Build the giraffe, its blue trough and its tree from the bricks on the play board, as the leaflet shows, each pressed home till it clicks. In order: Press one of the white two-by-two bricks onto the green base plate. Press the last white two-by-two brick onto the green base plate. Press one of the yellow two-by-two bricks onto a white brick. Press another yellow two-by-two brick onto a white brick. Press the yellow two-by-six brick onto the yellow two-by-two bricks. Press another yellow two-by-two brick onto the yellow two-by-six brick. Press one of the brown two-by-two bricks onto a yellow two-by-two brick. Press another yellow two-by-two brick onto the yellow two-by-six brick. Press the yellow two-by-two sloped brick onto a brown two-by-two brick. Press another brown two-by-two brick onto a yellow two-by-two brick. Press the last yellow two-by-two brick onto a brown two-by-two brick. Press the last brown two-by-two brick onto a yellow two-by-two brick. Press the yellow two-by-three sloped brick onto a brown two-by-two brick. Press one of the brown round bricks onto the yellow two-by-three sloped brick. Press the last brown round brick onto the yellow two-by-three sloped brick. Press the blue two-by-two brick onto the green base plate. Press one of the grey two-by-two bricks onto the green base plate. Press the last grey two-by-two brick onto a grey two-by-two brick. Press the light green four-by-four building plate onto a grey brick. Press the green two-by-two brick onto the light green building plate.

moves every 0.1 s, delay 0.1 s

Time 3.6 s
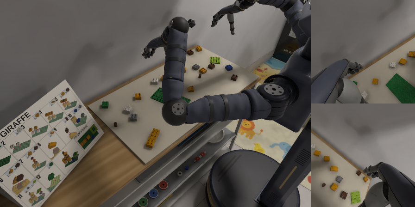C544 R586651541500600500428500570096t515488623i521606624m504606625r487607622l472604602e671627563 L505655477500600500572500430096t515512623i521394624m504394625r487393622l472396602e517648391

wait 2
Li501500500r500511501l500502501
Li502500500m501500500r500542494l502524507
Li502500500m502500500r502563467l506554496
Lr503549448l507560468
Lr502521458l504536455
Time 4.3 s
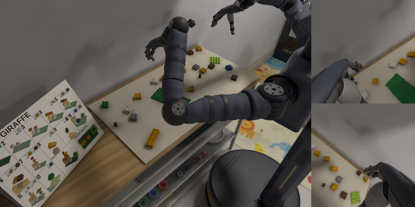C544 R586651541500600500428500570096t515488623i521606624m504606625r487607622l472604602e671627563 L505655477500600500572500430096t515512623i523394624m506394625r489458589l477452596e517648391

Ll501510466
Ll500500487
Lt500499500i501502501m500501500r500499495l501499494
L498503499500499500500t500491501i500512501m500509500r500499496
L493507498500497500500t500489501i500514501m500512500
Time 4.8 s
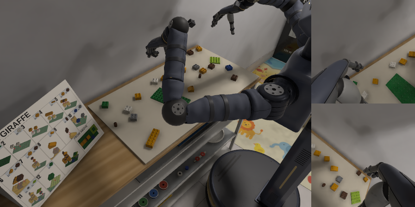C544 R586651541500600500428500570096t515488623i521606624m504606625r487607622l472604602e671627563 L504655477500600500572500431096t515509624i524399626m506397625r490460567l479461560e517649391

L487514495500495500500t500486501i500511500m500512500
L481521493500493500500t500488500i500510500m500512500
L475528491500490500500t500488500i500511500m500512500
L471533490500488500500t500487500i500511500m500512500
L470535489500487500500t500497500i500499500m500501500
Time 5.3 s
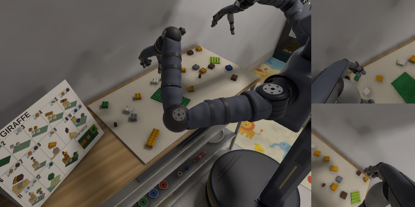C544 R586651541500600500428500570096t515488623i521606624m504606625r487607622l472604602e671627563 L493668473500600500582500442055t515489624i523419626m506417625r490460566l479461560e518653386

L469535489500487500500t500487499i500504499m500505499r500500498l500500499
L470536489500488501500t500498500i500504500m500505500r500500499l500499500
L470537489500488501500t500498500m500505500r500500501l500500501
L471537490500488500500t500493499i500504500m500503500r500500501l501500500
L472537490500488500500t501479496i499509498m500508498r500500498l500500498
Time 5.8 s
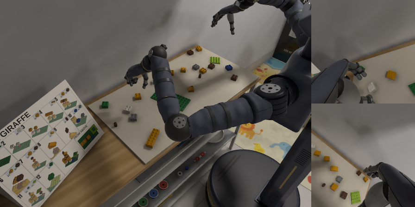C544 R586651541500600500428500570096t515488623i521606624m504606625r487607622l472604602e671627563 L477687467501600500593499463043t515481624i523424626m506423625r490460566l479461560e520660382

L474537491500489501500t500502500i501500500m501501500r500499500l500501500e501508501
L476536492500490501500i501497500r500500501l500500501e501507501
L481532493500492501500m500496501r500500501
L486527495500495500500i500498500
L492521497500497500500
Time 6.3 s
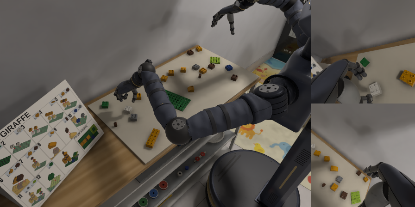C544 R586651541500600500428500570096t515488623i521606624m504606625r487607622l472604602e671627563 L465706463501600500598499478044t515482624i524424625m506424625r490460566l479461560e520664383

L496515499500498501500
L499509499
L500504500
hold
hold
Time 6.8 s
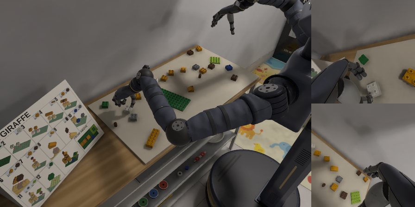C544 R586651541500600500428500570096t515488623i521606624m504606625r487607622l472604602e671627563 L464710463500600500598500480044t515483624i524424625m506424625r490460566l479461560e521666383

L501500500500501500500
L504501501500508500500
L506503501500515500500
L505507501501512499500
L502511500
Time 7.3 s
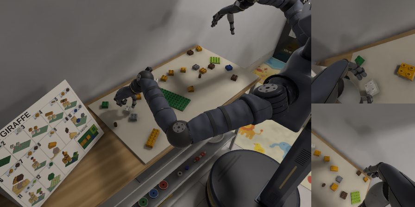C544 R586651541500600500428500570096t515488623i521606624m504606625r487607622l472604602e671627563 L466712463500600500594500467044t515483624i524424625m506424625r490460566l479461560e521666381

L500514500
L500514501t500499500
L500510500t500494500i500502500m500502500r500500499l500500499
L500505500t500496500i500503500m500503500r500499500l500500499
Lt500496500i500505500m500505500r500500501l501500500
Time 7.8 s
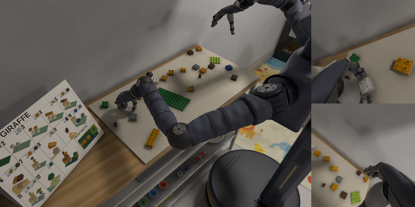C544 R586651541500600500428500570096t515488623i521606624m504606625r487607622l472604602e671627563 L466718463501600501594500465039t515479624i524425625m506425625r490460566l479461559e522668380

Lt500496500i500504500m500505500r500500501l500500501
Li500504500m500505500
Lt500497500i500504500m500505500
Lt500497500i500504500m500505500
Lt500501500i500504500m500499500
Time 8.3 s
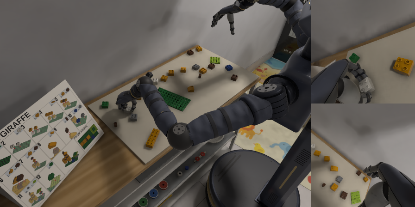C544 R586651541500600500428500570096t515488623i521606624m504606625r487607622l472604602e671627563 L466718463501600501594500465029t515476624i524431625m506432626r490460567l478461560e522668380

Lt500495499i499502500m500502499r500500499l501500499
Lt501483496i499506498m500507497r500500497l501500497
Lt503473492i498511497m500513496
Lt503472491i498513496m500513495r500500497l501500497
Li498514496m499514495r500500497
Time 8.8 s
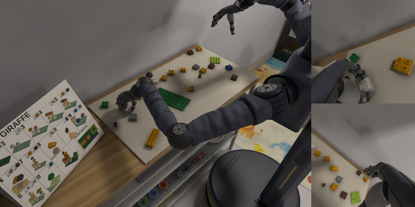C544 R586651541500600500428500570096t515488623i521606624m504606625r487607622l472604602e671627563 L466718463501600501594500465026t515473624i523432625m507432625r490460563l479461557e522668380

L500499500m499515495r500500497l500500498
L501490501i499514496r500500497l500500498
L505480504500501501500t502472490m500514495r500500497l500500498
L517475514500503501500
L530475526500505500500r500499497l500499498e495494513
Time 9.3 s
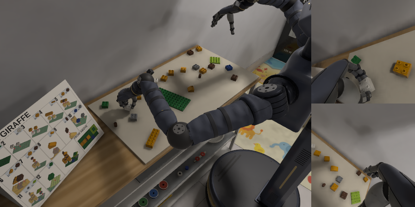C544 R586651541500600500428500570096t515488623i521606624m504606625r487607622l472604602e671627563 L469711466500600501593500464026t515474624i524433625m507433625r490460559l479461554e522666381

L541481536499506499500e494496520
L546488541499507500500
L549496543500508500500m499514494r499499499l500499499
L548501542500507500500
L541508536500506500500
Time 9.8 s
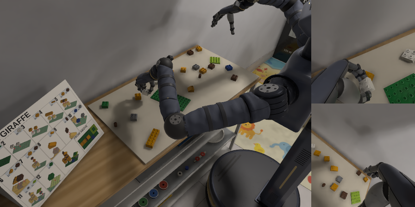C544 R586651541500600500428500570096t515488623i521606624m504606625r487607622l472604602e671627563 L491706485500600500588500453026t515474624i524433625m507433625r490459557l478459552e519667391

L533513529500505499500r500498499l500499499
L521518517500504499500
L510517508
L503511502
hold
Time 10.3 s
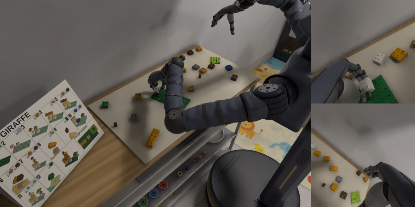C544 R586651541500600500428500570096t515488623i521606624m504606625r487607622l472604602e671627563 L503713496500600500585500447026t515474624i524433625m507433625r490457556l478458551e520673402

hold
hold
L499502499500499500500
L499505498500498500500e499497499
L499506499e500500499
L500504501e500500500
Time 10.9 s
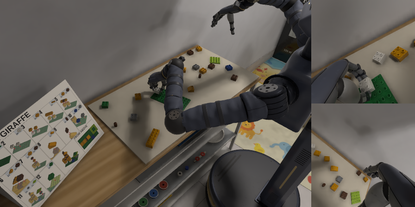C544 R586651541500600500428500570096t515488623i521606624m504606625r487607622l472604602e671627563 L503714496500600500586500449026t515474624i524433625m507433625r490457556l478458551e520673402

L500503501e500501500
L499501500
L499501498
L499502498
L501502499
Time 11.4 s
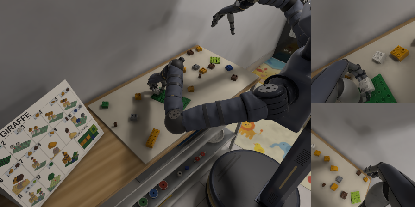C544 R586651541500600500428500570096t515488623i521606624m504606625r487607622l472604602e671627563 L503716495500600500586500449026t515474624i524433625m507433625r490457556l478458551e520673401

hold
hold
L500502500t503473490m499515494
L500504500
L500507500
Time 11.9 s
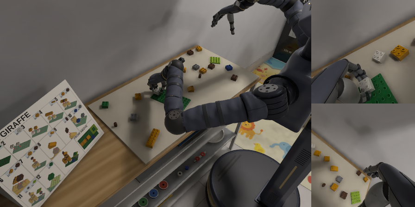C544 R586651541500600500428500570096t515488623i521606624m504606625r487607622l472604602e671627563 L503716495500600500586500449026t515474624i524433625m507433625r490457556l478458551e520673401

L500509500
L500510500
L500508500
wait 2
L500504500t502485497i499506499m499507498
L500500500t500499500i500500501m500501500
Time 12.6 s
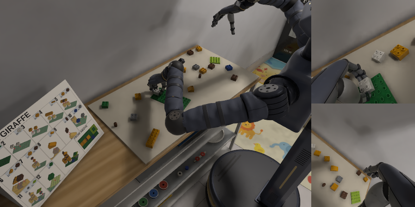C544 R586651541500600500428500570096t515488623i521606624m504606625r487607622l472604602e671627563 L503717495500600500586500449026t515474624i524433625m507433625r490457556l478458551e521674401

L500499500t500501500i500499500m500499500
L500498500t500502500i500498500m500498500
L500488500500501500500t500503499i500496499m500496499
L500478502500503501500t500507500i500492500m500493500r500501502l500501501
L499476510500514500500i500494500r500504504l501503503
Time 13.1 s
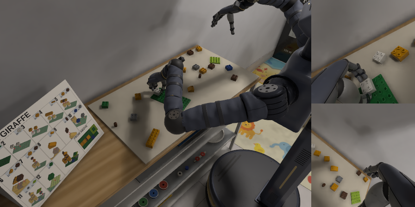C544 R586651541500600500428500570096t515488623i521606624m504606625r487607622l472604602e671627563 L503713496500600500585500448034t515478624i524429625m507429625r490457556l478458551e520673402

L498480519500526500500t500504500r500501505l500501504
L496485525500534500500t500501500r500501503l500501503
L495489528501539500500m500499500r500500502l501501505
L496493529501541500500r500500502
L496497529501541500500r500500502l501500504
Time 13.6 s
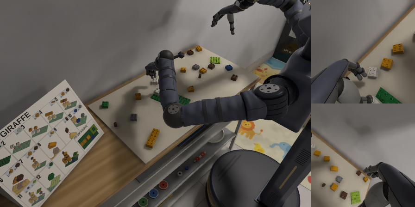C544 R586651541500600500428500570096t515488623i521606624m504606625r487607622l472604602e671627563 L501704509500600499538499407044t515483624i524424625m507424625r490459562l479461558e519668408

L496502527501537500500r500500502l500500502
L496505523501532500500r500500502
L498510516500523500500r500500502
L499513509500513501500r500500502
L500509503501505501500
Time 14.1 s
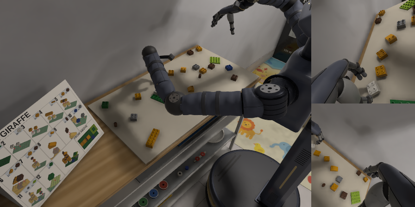C544 R586651541500600500428500570096t515488623i521606624m504606625r487607622l472604602e671627563 L499708519500600500488500401044t515483624i524424625m507424625r490459565l478461560e521669422

L500503500
L500500499500500500500
hold
hold
L499510500500499500500e500501499
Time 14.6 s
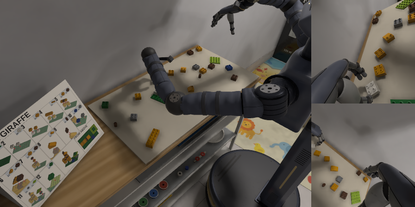C544 R586651541500600500428500570096t515488623i521606624m504606625r487607622l472604602e671627563 L499709519500600500487500401044t515483624i524424625m507424625r490459566l479461560e522669423

L499519500
L499520499500499500500
L500516500
L500510500t501494500i500503500m500503500
L501505500t500497500
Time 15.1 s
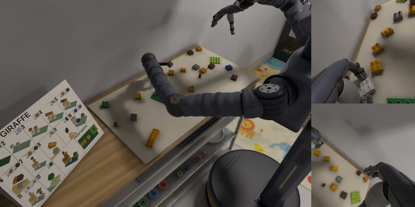C544 R586651541500600500428500570096t515488623i521606624m504606625r487607622l472604602e671627563 L499717519500600500488500401042t515482624i524425625m507424625r490459566l479461560e523673422

Lt500496500i500505500m500505500
L500500500t500496500i500505500m500505500
Li500505500m500505500
Lt500496500i500505500m500505500
Lt500496500i500505500m500505500
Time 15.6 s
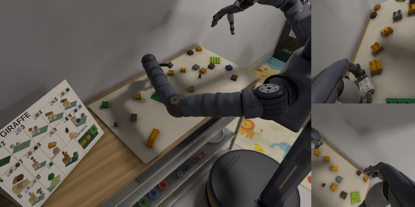C544 R586651541500600500428500570096t515488623i521606624m504606625r487607622l472604602e671627563 L499718519500600500488500401030t515477624i524432625m507432625r490459566l479461560e523673422

Lt499500500i500501500m500501500
Lt501489497i499505498m499504498r500500499l500500499
Lt502478494i498509497m499509496r500500497l501500497
Lt503471491i498513496m499513495
Lt503473491r500500497l501499497
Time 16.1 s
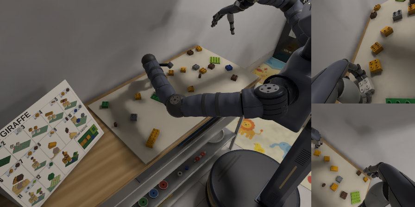C544 R586651541500600500428500570096t515488623i521606624m504606625r487607622l472604602e671627563 L499718519500600500488500401026t515474624i523433625m506433625r490459563l479461557e523673422

Lt503473491i498515496m500513495r500500497l501499497
L500498499
L501489498t502473491r500500497l500500498
L503479495500502500500
L511474481500508500500r500499497l500500498
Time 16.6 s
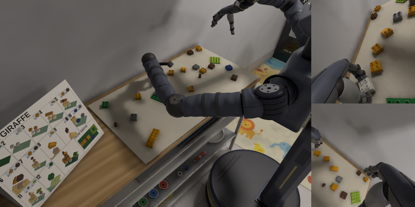C544 R586651541500600500428500570096t515488623i521606624m504606625r487607622l472604602e671627563 L500713518500600500487500401026t515474624i523434625m507433625r490460559l479460554e522671421

L519474464500514500500
L525482450500518500500e493496454
L529493445500521499500r499499499l500499499e497499450
L528505449499520499500e501503456
L523513459499516499500e503504466
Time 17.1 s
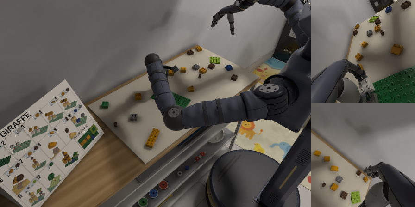C544 R586651541500600500428500570096t515488623i521606624m504606625r487607622l472604602e671627563 L512706494499600501457500410026t515474624i523434625m507433625r490458557l479459552e520670399

L514518475499510499500r500499499l500499499
L506519488499505499500
L502513496
hold
L500500499500501500500
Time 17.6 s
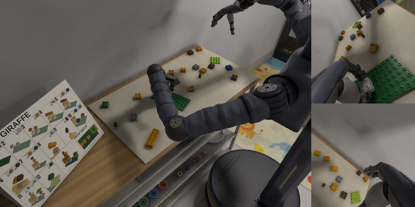C544 R586651541500600500428500570096t515488623i521606624m504606625r487607622l472604602e671627563 L516714487500600500448500414026t515474624i523434625m507433625r490457556l478458551e521672393

hold
hold
L501502501
L502504501
L501505500
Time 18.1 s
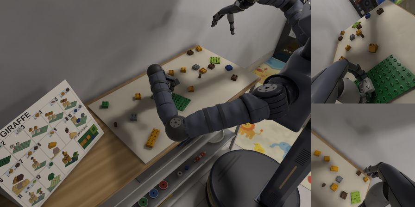C544 R586651541500600500428500570096t515488623i521606624m504606625r487607622l472604602e671627563 L517714487500600500447500415026t515474624i523434625m507433625r490457556l478458551e521673393

L499505499
L500504499
L502502500
L502502501
L501502502
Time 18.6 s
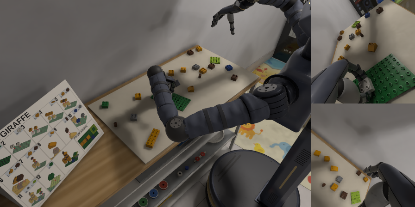C544 R586651541500600500428500570096t515488623i521606624m504606625r487607622l472604602e671627563 L517716487500600500448500415026t515474624i523434625m507433625r490457556l478458551e521673393

L500504501
L500506499
L500508499
L500510499
L500509499
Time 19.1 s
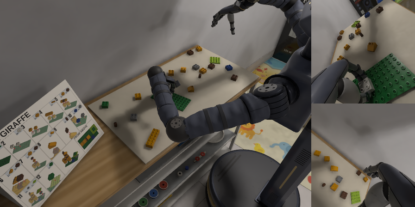C544 R586651541500600500428500570096t515488623i521606624m504606625r487607622l472604602e671627563 L517717487500600500448500415026t515474624i523434625m507434625r490457556l478458551e521674393

L500508499
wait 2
L500504499t501486496i500507498m499506498
L500501499t500499500i500501500m500501500
L500500499t500501500i500499500m500499500
L500498499t500502500i499497500m500497500
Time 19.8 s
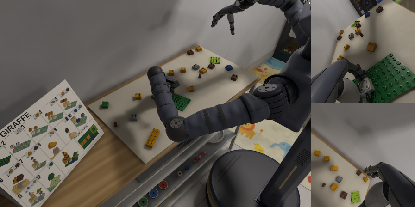C544 R586651541500600500428500570096t515488623i521606624m504606625r487607622l472604602e671627563 L517716488500600500448500415029t515476624i523432626m506432625r490457556l478458551e521674393

L500488499500499500500t500503500i500496500m500496500
L500478502500497500500t500507500i500492500m500492500r500501502l500501501
L499474511500487500500t500506500m500494500r500503503l501503503
L498476520500476500500r500502506l501502505
L497481527500467500500t500501500r500501504
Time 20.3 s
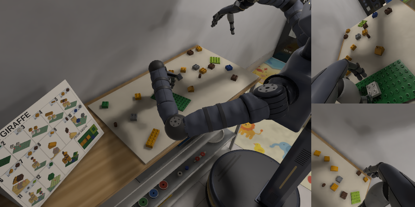C544 R586651541500600500428500570096t515488623i521606624m504606625r487607622l472604602e671627563 L516707492500600499465500406044t514483624i523424626m506424625r490460560l479461554e520670394

L496487530500462501500l500500502
L497491532500460501500r500500502l500500502
L497494532501459500500r500500502e498496527
L497497532501459500500r500500502
L496499532500459501500r500500502l501500502
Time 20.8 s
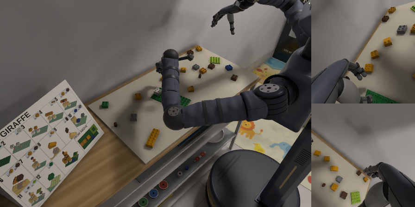C544 R586651541500600500428500570096t515488623i521606624m504606625r487607622l472604602e671627563 L514702508501600500537500407045t514483624i523424626m506424625r490460564l478461557e519668406

L497502533500459501500r500500502
L497504532500460501500r500500502l500500502
L497508529500463501500l500500501
L498513524499468501500
L499516516499479501500
